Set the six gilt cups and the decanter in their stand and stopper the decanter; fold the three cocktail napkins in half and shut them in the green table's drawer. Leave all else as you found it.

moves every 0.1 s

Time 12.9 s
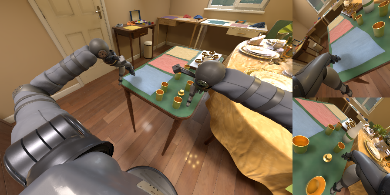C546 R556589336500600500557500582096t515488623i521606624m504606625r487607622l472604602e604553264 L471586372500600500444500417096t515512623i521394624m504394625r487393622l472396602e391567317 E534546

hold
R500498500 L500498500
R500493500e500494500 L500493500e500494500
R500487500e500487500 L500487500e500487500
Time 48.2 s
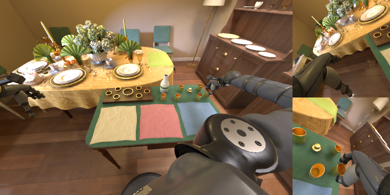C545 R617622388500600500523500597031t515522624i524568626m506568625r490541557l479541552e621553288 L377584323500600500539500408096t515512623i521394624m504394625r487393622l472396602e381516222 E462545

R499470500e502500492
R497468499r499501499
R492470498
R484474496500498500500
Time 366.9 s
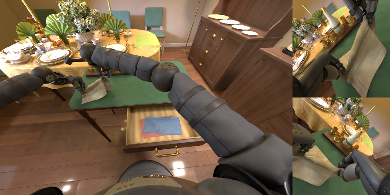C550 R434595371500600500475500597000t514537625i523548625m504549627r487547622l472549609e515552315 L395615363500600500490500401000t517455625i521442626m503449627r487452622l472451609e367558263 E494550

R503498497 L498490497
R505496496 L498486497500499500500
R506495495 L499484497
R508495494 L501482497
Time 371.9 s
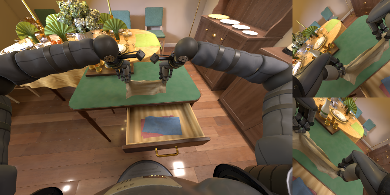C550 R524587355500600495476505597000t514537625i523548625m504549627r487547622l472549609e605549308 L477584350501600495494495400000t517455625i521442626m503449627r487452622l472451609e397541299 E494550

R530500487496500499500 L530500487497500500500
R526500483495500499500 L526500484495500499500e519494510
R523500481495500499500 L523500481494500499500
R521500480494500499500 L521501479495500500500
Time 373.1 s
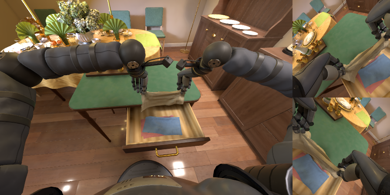C550 R543590337502598479476521595000t514537625i523548625m504549627r487547622l472549609e622550291 L496586332502598480494480402000t517455625i521442626m503449627r487452622l472451609e413540307 E494550

hold
R500500500 L500500500
R500501499499500500500 L500501499499500500500
R504505492497500500500 L504505492496500500500
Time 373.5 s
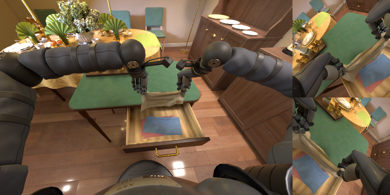C550 R543590337502598478476522595000t514537625i523548625m504549627r487547622l472549609e622550291 L496586332502598478494478403000t517455625i521442626m503449627r487452622l472451609e413540307 E494550

R507510485494500500500e506499491 L507510485494500499500
R507513482492500499500 L507513482493500499500
R505514482493499499500 L505515482493501500500
R503516483493500499500 L503516483493500500500
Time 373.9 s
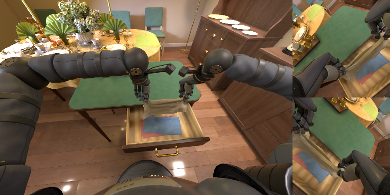C550 R546596329503595468476532592000t514537625i523548625m504549627r487547622l472549609e624551288 L499593324503595468493468405000t517455625i521442626m503449627r487452622l472451609e415544308 E494550

R503517483492500499500 L503516483493500499500e501508501
R503516483492500500500 L503516483492500499500
R503515484493500500500 L502515484493500499500
R502513486495500499500 L502514485495500499500
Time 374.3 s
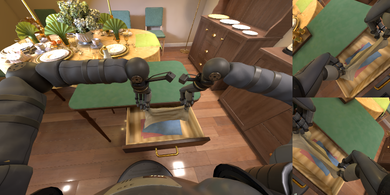C550 R547603321504590458476542588000t514537625i523548625m504549627r487547622l472549609e625553286 L500599316504591458493459409000t517455625i521442626m503449627r487452622l472451609e415548309 E494550

R501512487497500499500 L502512487497500500500
R501511488 L501510488
R502510488 L501510488499500500500
R502509488 L501510489
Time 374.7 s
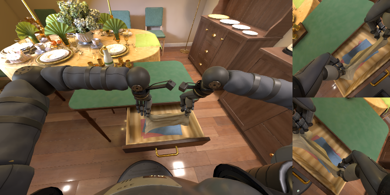C550 R548607315504590456476544587000t514537625i523548625m504549627r487547622l472549609e626554284 L501604311504590456493456410000t517455625i521442626m503449627r487452622l472451609e416551309 E494550

R501509488499500500500 L501510488
R501510488 L501510488
R501510488 L501510488
R501509488 L501509488499500500500
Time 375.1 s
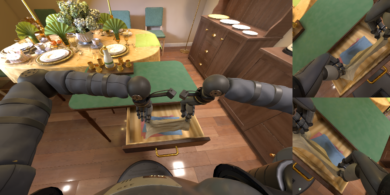C550 R549612310504589455476544586000t514537625i523548625m504549627r487547622l472549609e628556281 L502608305504590456493456410000t517455625i521442626m503449627r487452622l472451609e416553309 E494550

R501509489 L501509488
R501509490499500500500 L501509490
R501507491 L501507492
R500503495 L500503495
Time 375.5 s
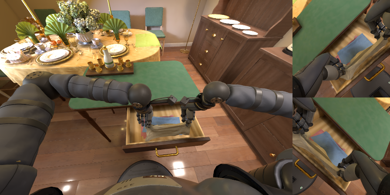C550 R549615306504589455476545586000t514537625i523548625m504549627r487547622l472549609e629557278 L502612301504589455493456411000t517455625i521442626m503449627r487452622l472451609e417556309 E494550

L500501498
hold
R500500500
hold
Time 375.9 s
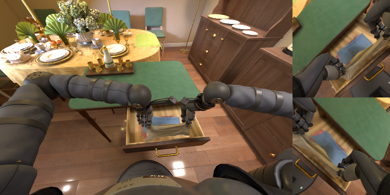C550 R549615306504589455476545586000t514537625i523548625m504549627r487547622l472549609e629557278 L502612301504589455493456411000t517455625i521442626m503449627r487452622l472451609e417556309 E494550

hold
hold
hold
hold
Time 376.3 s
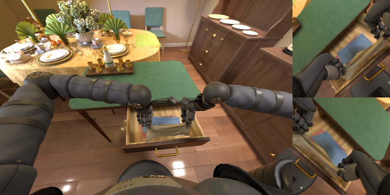C550 R549615306504589455476545586000t514537625i523548625m504549627r487547622l472549609e629557278 L502612301504589455493456411000t517455625i521442626m503449627r487452622l472451609e417556309 E494550

hold
R500504498 L500504499
R500508495501500500500 L500508497
R500510494 L500511496
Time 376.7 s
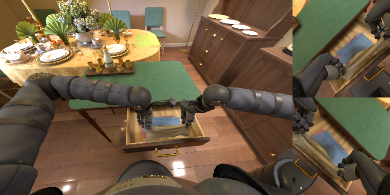C550 R549617304504589455476544586000t514537625i523548625m504549627r487547622l472549609e629557278 L502614300504589455493456411000t517455625i521442626m503449627r487452622l472451609e417557309 E494550

R501510495501500500500 L500512496501500500500
R501511499502500500500 L500512498502500500500e502504500
R500510503503500501500 L500512502502500500500e501502500
R499508506503500501500 L499510506503500500500
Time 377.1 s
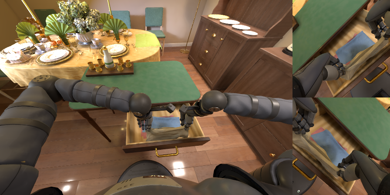C550 R549622305504591458476541588000t514537625i523548625m504549627r487547622l472549609e630559277 L502620301504590458493458410000t517455625i521442626m503449627r487452622l472451609e418559309 E494550

R499507509504500500500 L499508509504500500500
R499506511504500500500 L499507511504500501500
R499506511504500500500 L499506511504500501500
R499506511504500500500 L499506511504500500500
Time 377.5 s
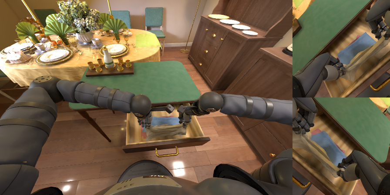C550 R549625310504593464476536590000t514537625i523548625m504549627r487547622l472549609e629560278 L502623305503593463493464407000t517455625i521442626m503449627r487452622l472451609e418560309 E494550

R499506511504500501500 L498506511504500500500
R499506510504500501500 L498506510503500500500
R499507509504500500500 L499507510504500500500
R499507509504500500500e498500504 L499507510504500501500
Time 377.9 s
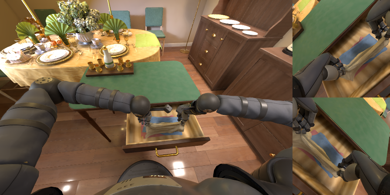C550 R548628314503595469476531592000t514537624i523548625m504549627r487547622l472549609e628561279 L501626310503595468493469405000t517455625i521442626m503449627r487452622l472451609e417562309 E494550

R499507510504500500500 L499507510504500501500
R499507510504500500500 L499508510504500500500
R499508509504500501500 L499508509504500500500
R499508509504500501500 L499508509505500500500
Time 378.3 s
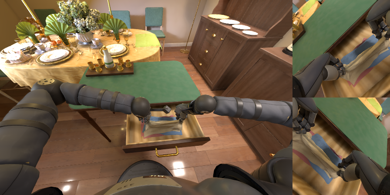C550 R548632319502597475475525594000t514537624i523548625m504549627r487547622l472549609e628562280 L501629315503597474493475404000t517455625i521442626m503449627r487452622l472451609e418563309 E494550

R499508509504500501500 L499508510505500500500
R499508509504500500500 L499508509504500501500
R499508508504500500500 L499508509504500501500
R499508508504500500500 L499508508504500500500
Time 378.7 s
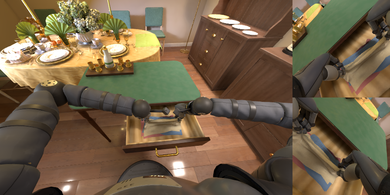C550 R547635323502598481475519595000t514537624i523548625m504549627r487547622l472549609e627564281 L500633319502598481493481402000t517455625i521442626m503449627r487452622l472451609e418565309 E494550

R500508508504500500500 L499508508503500500500e501501500
R499508507503500501500 L499509508503500500500
R499509507503500501500 L500509507504500500500
R500509507504500500500 L499509507504500501500
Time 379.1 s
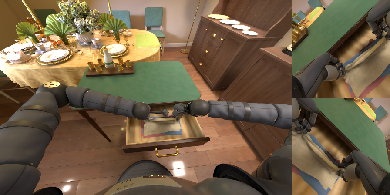C550 R547640327501599486475514596000t514537624i523548625m504549627r487547622l472549609e626566282 L500637323501599486493486401000t517455625i521442626m503449627r487452622l472451609e419566309 E494550

R500508507504500500500 L499509507504500501500
R499508507503500500500 L499508507503500500500
R499508506503500500500 L499508506503500500500
R499508506 L499508506
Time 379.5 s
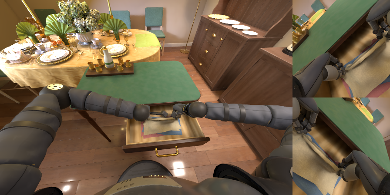C550 R547643330501600490475510596000t514537624i523548625m504549627r487547622l472549609e625568283 L500641326501600490493491401000t517455625i521442626m503449627r487452622l472451609e419568309 E494550

R500508505502500501500 L500508505502500500500
R500507504502500501500 L500508504502500500500
R500506504502500500500 L499507504502500500500
R499504503
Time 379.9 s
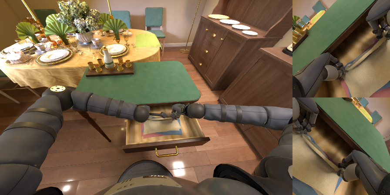C550 R547646332501600493475507597000t514537624i523548625m504549627r487547622l472549609e624570284 L499644328501600493493493400000t517455625i521442626m503449627r487452622l472451609e420571308 E494550

hold
L500500500
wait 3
Rm501492495
Rt503515494i497494497m500497497r500505500l499505500 Lt499493497i500505498m501502497r500496500l499496500
Rt502502498i498507500m500508498r500511500l499511500 Lt499506499i500498499m501492499r500492500l499491501
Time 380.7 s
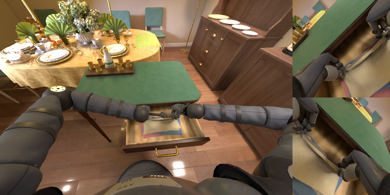C550 R546647332501600493475507597000t514538624i522550625m504550626r487549622l472551609e624570284 L499644328501600493493493400000t517455625i521442626m503448626r487450622l472449609e420571308 E494550

Rt501492500i499515501m500514499r500515501l500517500 Lt498515500i500494500m501487500r499482501l500485500
Rt502490501i499517501m500514500r501509500l500511500 Lt498517500i500493500m501487499r500486500
Rt500490501i499511500m500509500r500508500l500507500 Lt499512500l501494499
Rt500496501i499503500l501504500 Lt500505500i500498500m500497499l500496500
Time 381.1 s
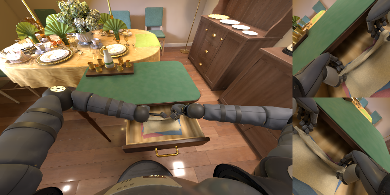C550 R546647332501600493475507597021t515529624i521566626m504565625r488563622l471565610e624570284 L499644328501600493493493400021t515471624i521435625m504435625r487435622l472436609e420571308 E494550

Rt500499500i500499499 Lt500501500l500497500
hold
hold
hold
R500496500501500500500 L500496500501500500500
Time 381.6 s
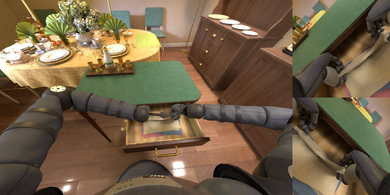C550 R546646332501600493475507597021t515529624i521564625m504565625r487565622l472568610e624570284 L499644328501600493493493400022t515472624i521435625m504435625r487435622l472433609e420571308 E494550

R500492499 L500493499502500500500e501493502
R500490499502499500500 L500491498502501500500
R500489499 L500491497502501500500
R500489499502499501500 L500490497502501500500
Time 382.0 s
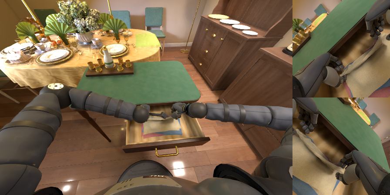C550 R546642332500600496474504596021t515529624i521564625m504565625r487565622l472568610e625569283 L500640327501600496492497400022t515472624i521435625m504435625r487435622l472433609e419568309 E494550

R501488497502500501500 L500489496502500500500
R501487495502500500500 L500488495502500500500
R500487494502500500500 L501489495502500501500
R500489495502500500500 L501490495
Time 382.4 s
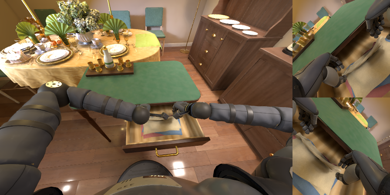C550 R547636330500600499474501596021t515529624i521564625m504565625r487565622l472568610e627567280 L500635326500600500492500400022t515472624i521435625m504435625r487435622l472433609e419566309 E494550

R500491496 L501492496501500500500
R500495497 L500495498
R500498499
hold
hold
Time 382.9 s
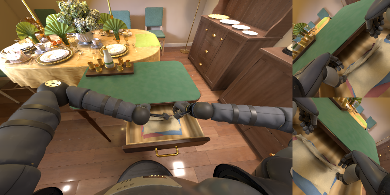C550 R547634329500600500474500596021t515529624i521564625m504565625r487565622l472568610e628566279 L500633325500600500492500400022t515472624i521435625m504435625r487435622l472433609e420565309 E494550

hold
R501502496502499500500 L500502495501501500500
R502504491503499500500 L500505490502501500500
R504506485503499500500 L501507485503501500500e505504501
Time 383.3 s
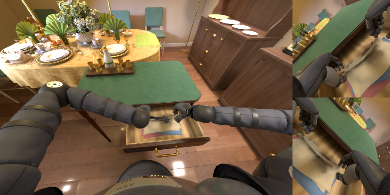C550 R547636326500600502473498596021t515529624i521564625m504565625r487565622l472568610e629566277 L500635322500600502491502400022t515472624i521435625m504435625r487435622l472433609e420566309 E494550

R504508482504498501500 L502509481504502501500
R504510483504498501500 L501511482505502501500
R503511486504498500500 L501512484504502500500
R502512492503499500500e501501497 L500512490503501500500
